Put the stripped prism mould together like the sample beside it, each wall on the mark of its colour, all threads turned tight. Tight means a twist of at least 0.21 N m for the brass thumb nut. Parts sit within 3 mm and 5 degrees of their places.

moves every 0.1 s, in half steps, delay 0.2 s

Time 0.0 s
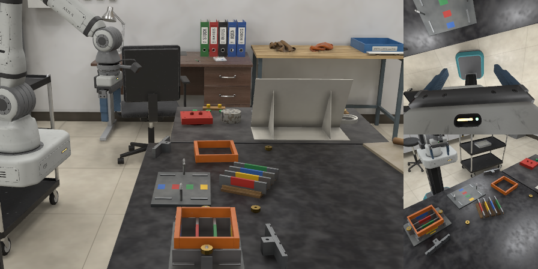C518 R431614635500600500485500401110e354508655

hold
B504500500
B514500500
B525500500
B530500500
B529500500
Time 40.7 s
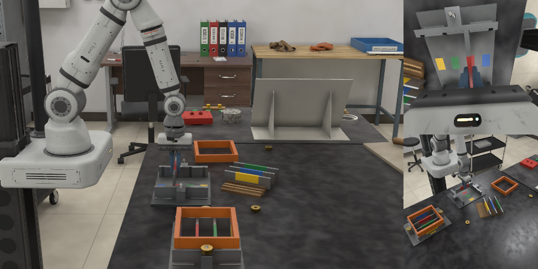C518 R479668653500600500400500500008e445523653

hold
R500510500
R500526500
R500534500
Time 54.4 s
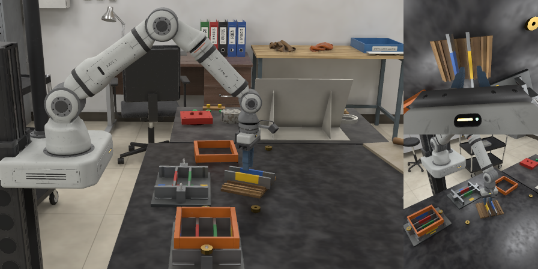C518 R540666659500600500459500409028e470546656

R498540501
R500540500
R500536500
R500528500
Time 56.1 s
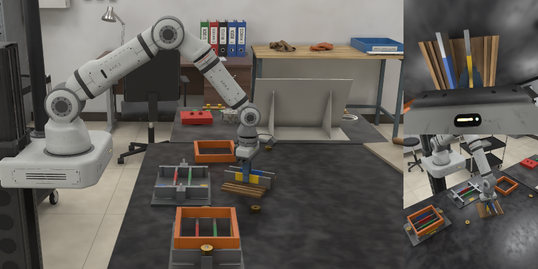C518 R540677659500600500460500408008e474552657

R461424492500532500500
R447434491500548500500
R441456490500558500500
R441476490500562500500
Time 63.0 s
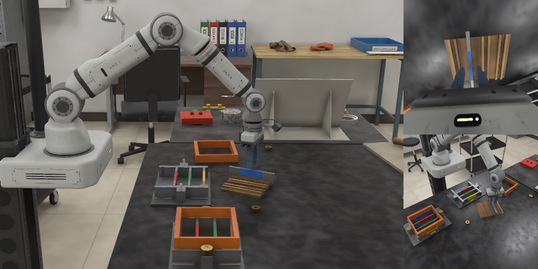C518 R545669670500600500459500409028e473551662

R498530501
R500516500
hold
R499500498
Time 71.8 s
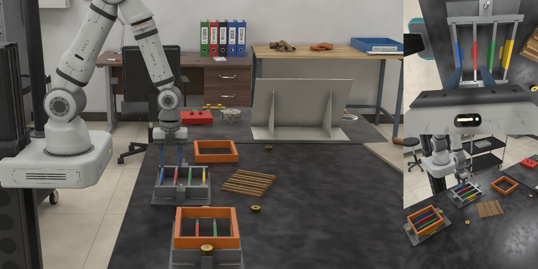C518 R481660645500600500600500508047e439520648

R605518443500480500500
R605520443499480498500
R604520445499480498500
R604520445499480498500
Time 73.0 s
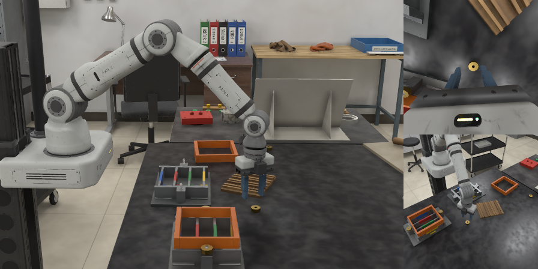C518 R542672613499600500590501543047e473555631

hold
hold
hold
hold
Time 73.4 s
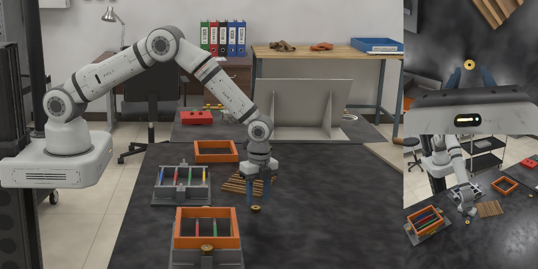C518 R544674612500600500590500544047e475558631

R495516504
R492536506
R494544505
R497540502
R500522500
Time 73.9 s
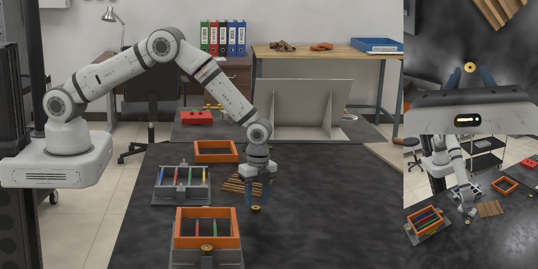C518 R544679613500600500590500544047e476560631

hold
R499500498
hold
hold
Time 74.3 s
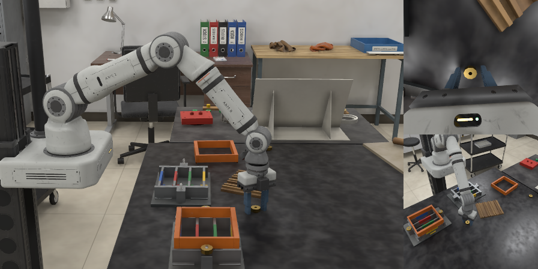C518 R543683613500600500590500544047e477562630

hold
R500500500500500500460
R500500500500500500460
R500500500500500500460
R500500500500500500465
hold
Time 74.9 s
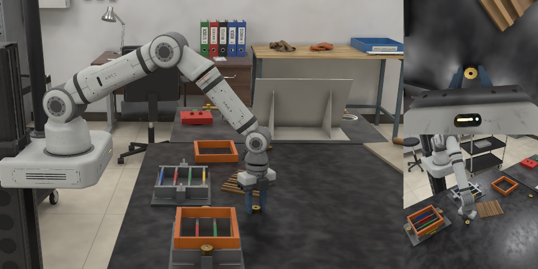C518 R543683613500600500590500544031e477562630

hold
R491486502
R475464507
R449446512500496500500
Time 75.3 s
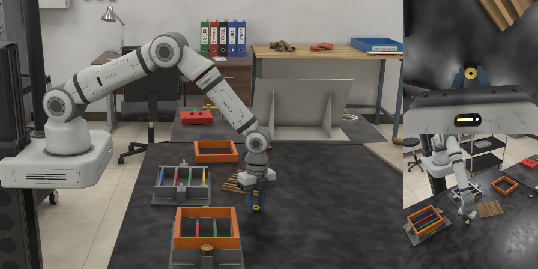C518 R543683613500600500590500544029e477561630

R415442518500486500500
R393446522500478500500
R384454524498474501500
R381460526500472503500
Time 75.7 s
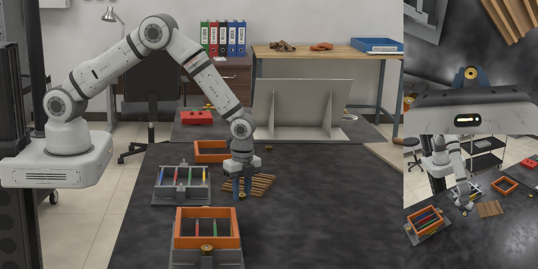C518 R529673616501600500587499550029e469549632

R381464526501472502500
R383468525501474502500
R387476524501476502500
R408488521500482503500
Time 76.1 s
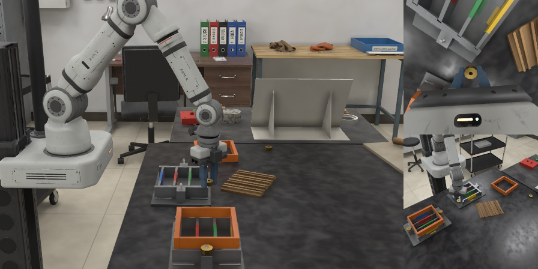C518 R504664621501600500575499566029e454532636

R435504515498490501500
R463510508
R485506504
hold
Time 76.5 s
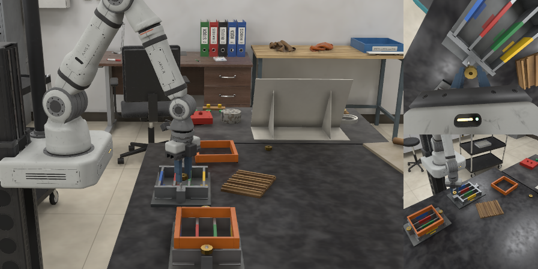C518 R486663625500600500567500574029e443524638

R502500499
hold
hold
hold
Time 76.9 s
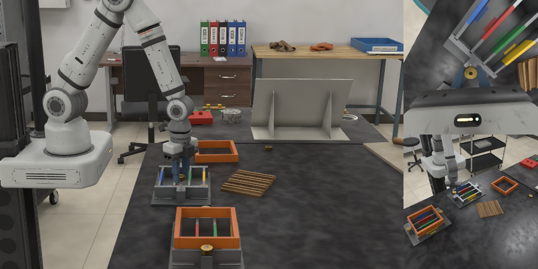C518 R485664625500600500567500574029e443524638

R500504500
R500508497
R500510497
R500512500
R498512501
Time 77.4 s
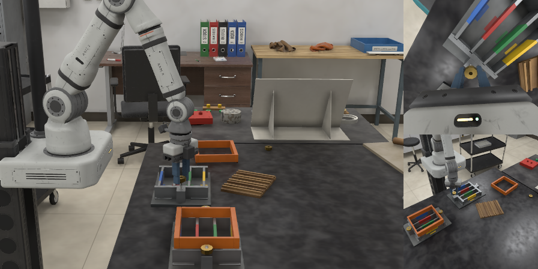C518 R485665625500600500567500574029e443524638

R500510500
R500500500
hold
hold
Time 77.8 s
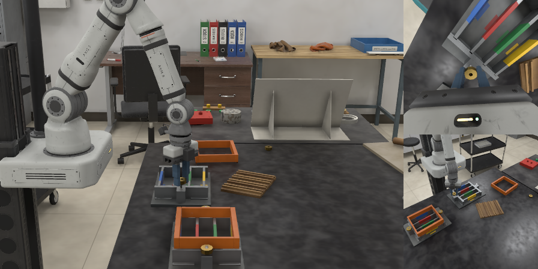C518 R485666625500600499567500574027e445525637

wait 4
R498500501
R500502503
R501502502
R502502496
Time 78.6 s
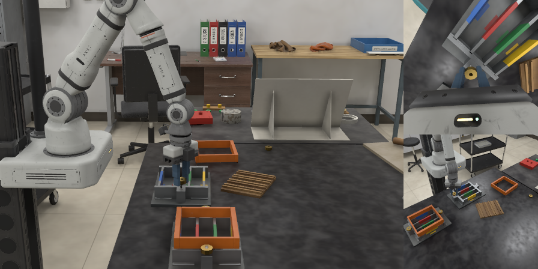C518 R485666625500600499567500574027e445525638

hold
R499502498
R498502501
R498502504
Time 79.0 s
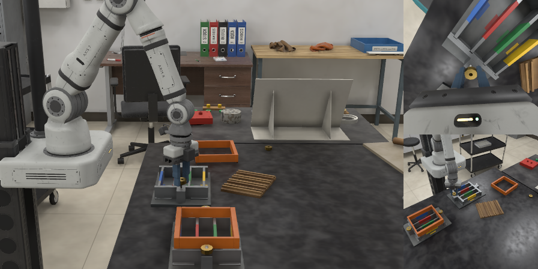C518 R485666625500600500567500574027e445525637

R496502505
hold
R499502498
R501500494
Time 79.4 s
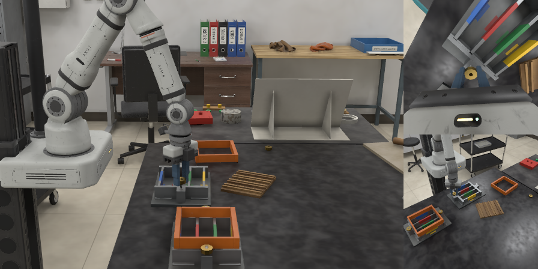C518 R485666626500600499567500574027e445525638

R501502494
R501506494500500500500
R502512496
R502514496
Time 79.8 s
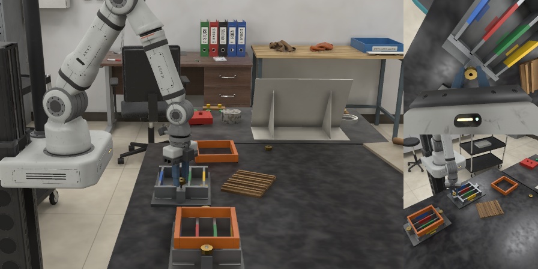C518 R485667626500600500567500574027e445525637

R502512496
R504512495
R505510496
hold
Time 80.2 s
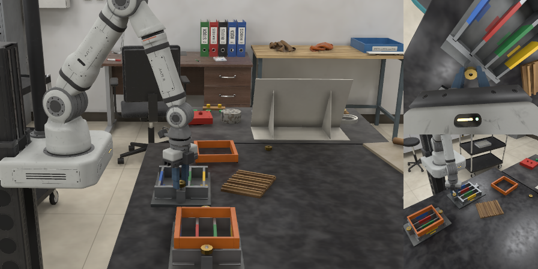C518 R485669626500600501567500574027e447527637

R502500499
R503500498
hold
hold
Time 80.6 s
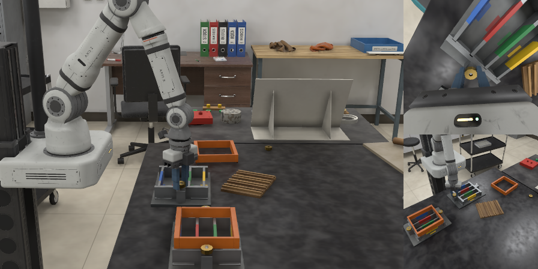C518 R485670626500600500567500574027e447527637

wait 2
R504500495499534498500
R504500495499572498500
R504500495500598500500
R504500495500612500500
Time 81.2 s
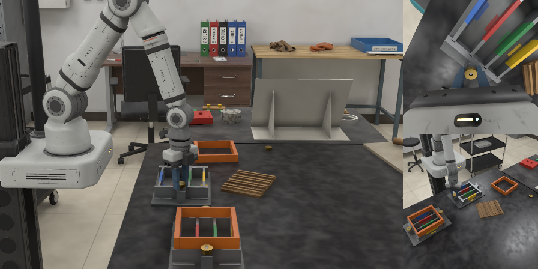C518 R485670626500600500574500567027e448527637

R501500494498618501500
R501500494498620501500
R501500494498620501500
R499500496497620500500
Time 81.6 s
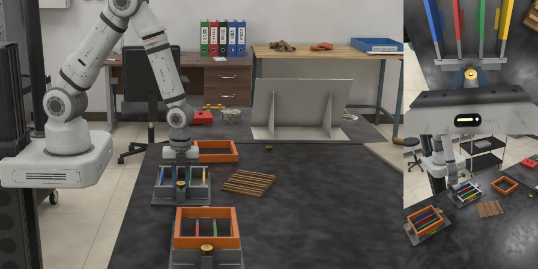C518 R485670626500600501600500495027e448527637

R498500494499620498500
R499500496500620500500
R498500497501620502500
R498500497500620500500
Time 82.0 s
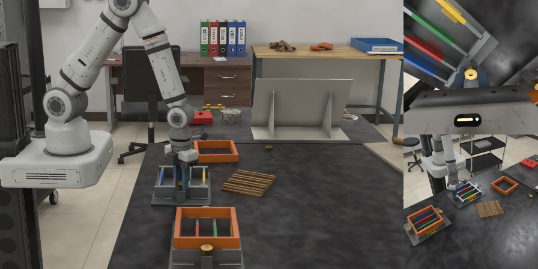C518 R486670626501600500559500419027e448527637

R496500498500620500500
R496502498500620500500
R497502500501620502500
R497502500501620502500
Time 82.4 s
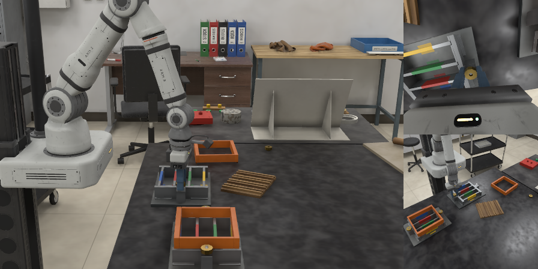C518 R486669625501600500474500403027e448527637

R498502501500620500500
R498502501500620500500
R498502501500620500500
R500502503500620500500
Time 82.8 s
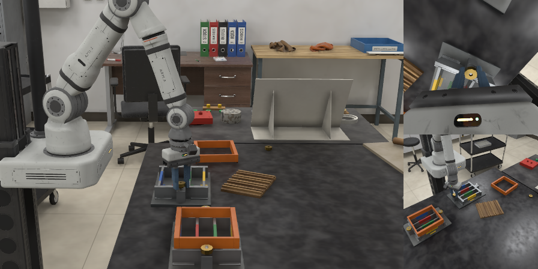C518 R485670625500600500405500470027e448527636

R501502502500620500500
R501502502500620500500
R501502502500620500500
R503502500499620498500
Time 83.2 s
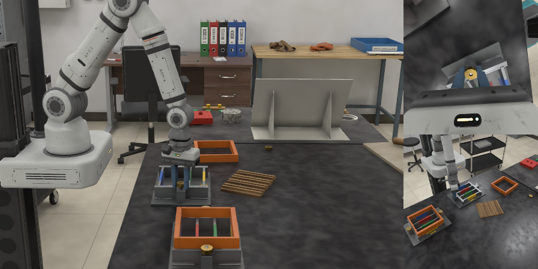C518 R485670625499600500416500555027e448527636

R503502500499620498500
R504502499499612498500
R504502499500570500500
R504502499500526500500
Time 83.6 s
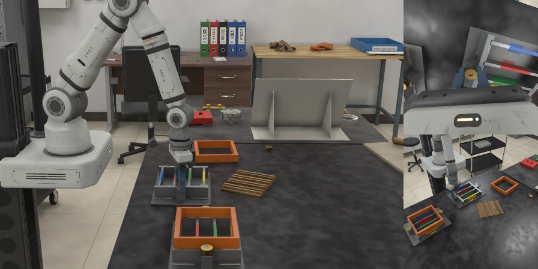C518 R485670625500600500479500598027e448527637

hold
hold
R500500500500500500500
hold
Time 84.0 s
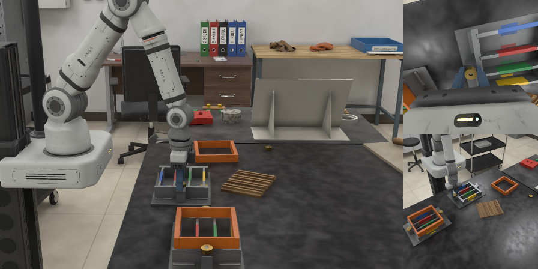C518 R485670625499600500510500599027e448527637

hold
hold
R500500500500500500510
R500500500500500500509
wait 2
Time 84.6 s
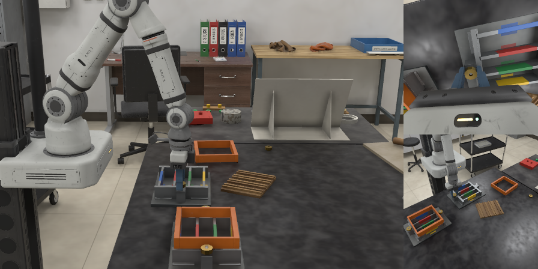C518 R485670625499600500510500599027e448527637

R502500499500498500500
R502500499499462498500
R502502499499418498500
R502502499500394500500
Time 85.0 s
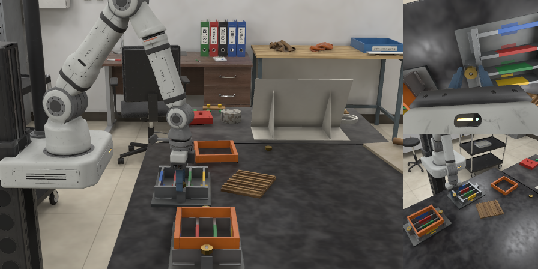C518 R485670625499600500510500600036e448527636

R502500499500388500500
R500500500500388500500
R500500500500388500500
R500500500500386500500
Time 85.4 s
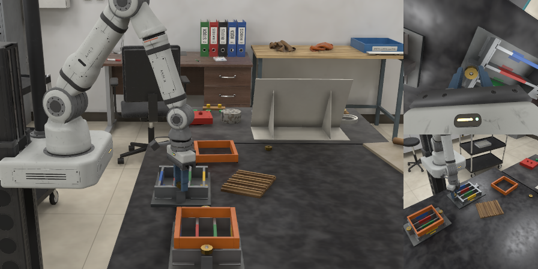C518 R485670625500600500442500582036e448527636

R500500500500386500500
R500498500500388500500
R500498500500388500500
R500500500500388500500
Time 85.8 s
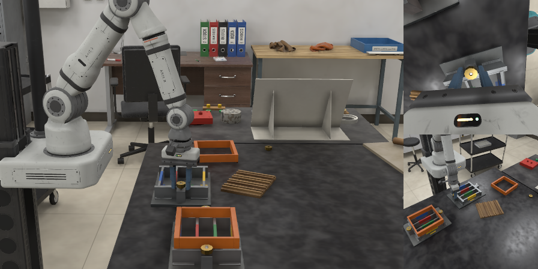C518 R485670625500600500400500500036e448527637

R500500500500388500500
R500500500500388500500
R500500500500388500500
R500500500500388500500
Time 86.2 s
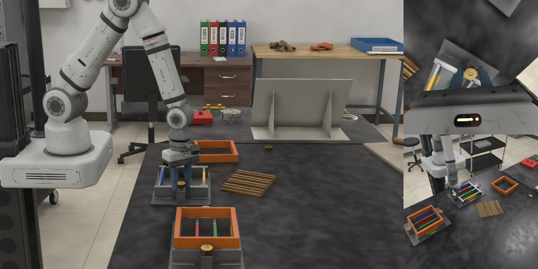C518 R485670625500600500433500425036e448527636

R500500500500386500500
R500500500498386501500
R500500500498388501500
R500500500500388500500
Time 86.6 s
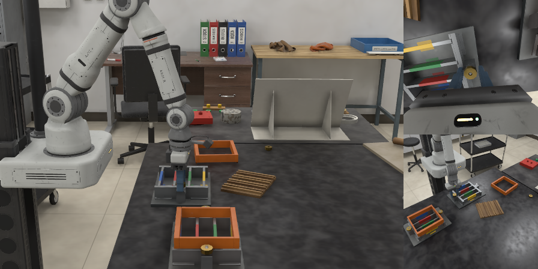C518 R485670625500600500501500400036e448527636

R497500500500388500500
R497498500500388500500
R500498500500388500500
R502500499500388500500
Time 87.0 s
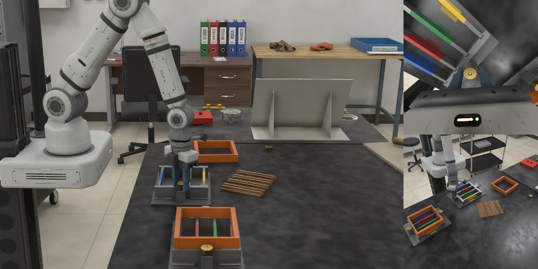C518 R485670625500600500576500435036e448527636

R500500500500386500500
R500500500500386500500
R500500500500390500500
R500500500500426500500
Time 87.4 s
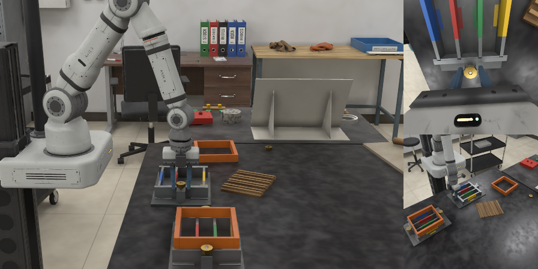C518 R485670625500600500599500513036e448527636

R498500501500470500500
hold
hold
R502498499500502500464
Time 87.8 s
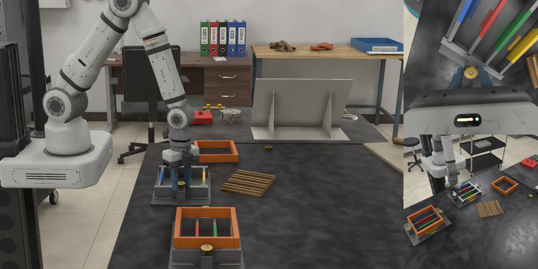C518 R485670625500600500578500563036e448527636

hold
R500500500
hold
hold
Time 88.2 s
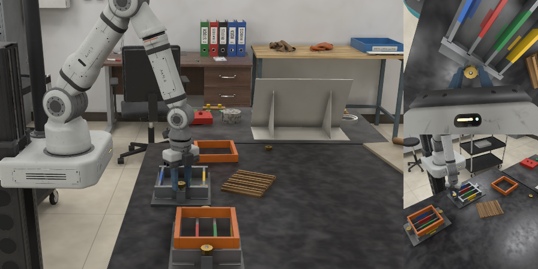C518 R485670625500600500578500563033e448527637

hold
hold
R498500501500514500500
R498500501500532500500
R498500501500566500500
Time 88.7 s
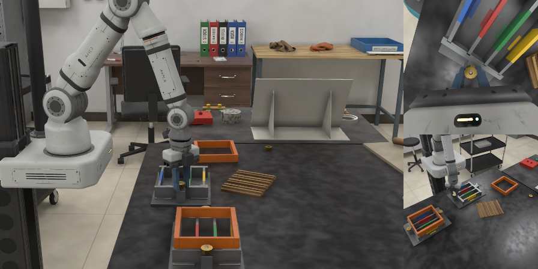C518 R485670625500600500580500560027e448527637

R498500501500598500500
R498500501500616500500
R500500500500620500500
R500500500500620500500
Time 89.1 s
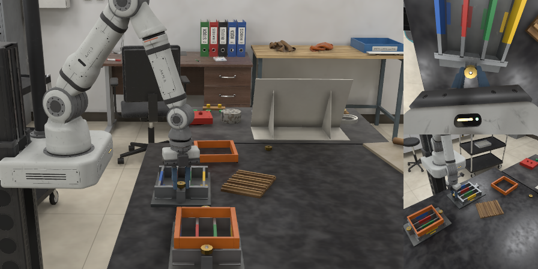C518 R485670625500600500599500511027e448527637

R501500502500618500500
R501500502500618500500
R503500500500620500500
R503500500500620500500
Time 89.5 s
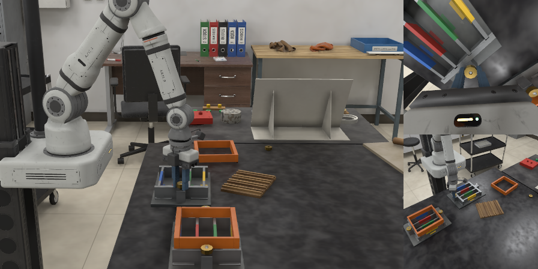C518 R485670625500600500571500429027e448527636

R503500500500618500500
R503500498500618500500
R503500498500618500500
R503500498500618500500
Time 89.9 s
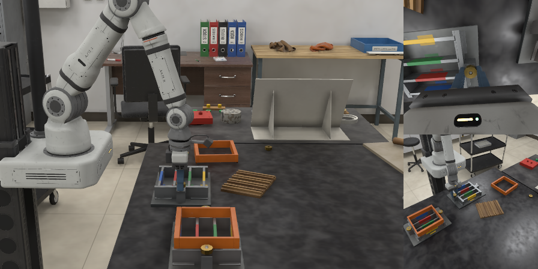C518 R485670625500600500489500401027e448527636

R503500498500620500500
R502500496500620500500
R502500496500618500500
R502500496500618500500
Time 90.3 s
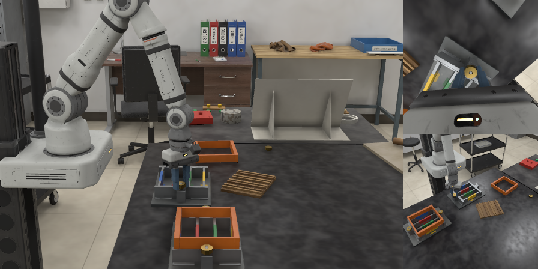C518 R485670626500600500410500456027e448527637

R501500494500618500500
R501500494500618500500
R499500496500620500500
R499500496500620500500
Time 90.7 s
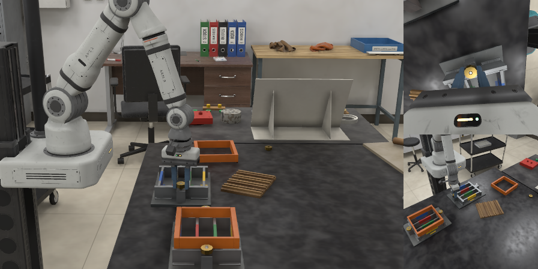C518 R485670626500600500405500531027e448527637

R499500496500618500500
R498500497500618500500
R498500497500616500500
R498500497500578500500
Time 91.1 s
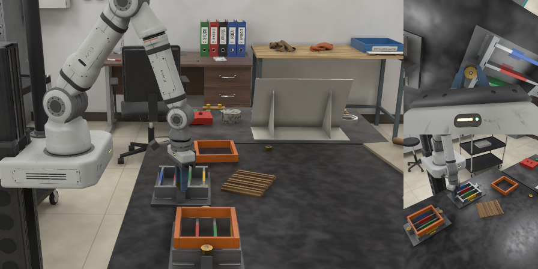C518 R485670626500600500464500593027e448527637

R498500497500532500500
hold
hold
R500500500500500500500
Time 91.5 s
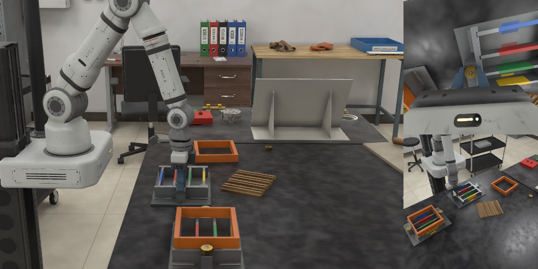C518 R486670625500600500511500599027e448527637

hold
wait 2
R499500498500500500510
R499500498500500500509
hold
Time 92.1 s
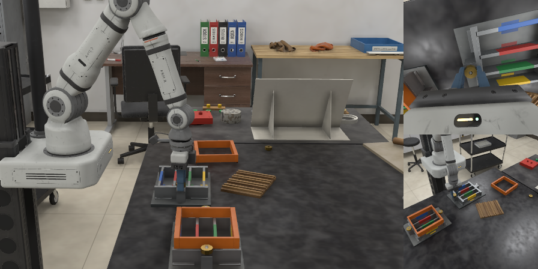C518 R486670625500600500511500599027e448527637

hold
R501500502500498500500
R500500500500468500500
R499500498500424500500
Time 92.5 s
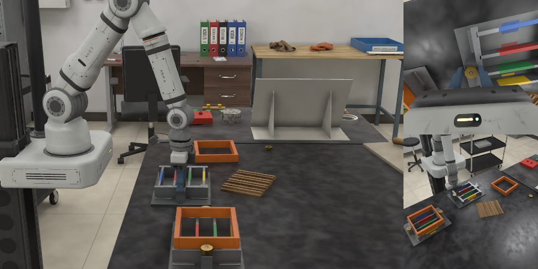C518 R485670625500600500511500599036e448527636

R497500500500398500500
R498500501500390500500
R500500500500386500500
R500500500500386500500
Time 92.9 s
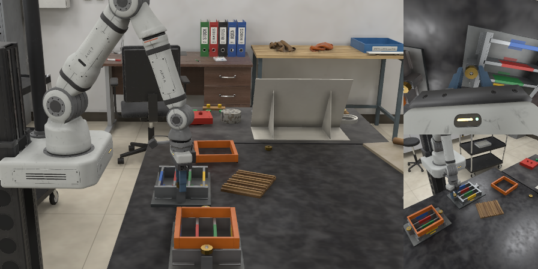C518 R485670625500600500455500589036e448527636

R500500500500388500500
R500498500500388500500
R500498500500388500500
R500500500500388500500
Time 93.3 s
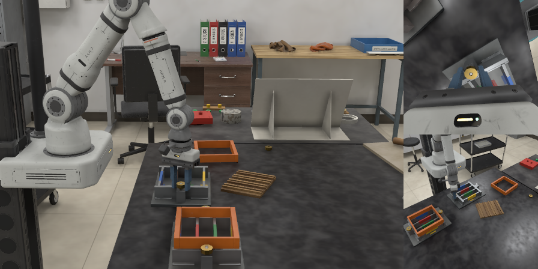C518 R485670625500600500406500535036e448527636

R500500500500388500500
R500500500500386500500
R500500500500386500500
R500500500500388500500
